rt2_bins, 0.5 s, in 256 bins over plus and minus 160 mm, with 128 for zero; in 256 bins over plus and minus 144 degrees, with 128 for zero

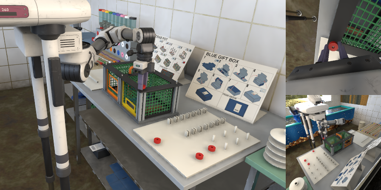R 502 -129 991, 0 0 -100, 87 49 0, 29. Base. Camera -86 -980 1405, 52 75 -41, 83 -55 6

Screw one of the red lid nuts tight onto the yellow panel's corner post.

0 128 128 129 128 128 116 153 128 128 128
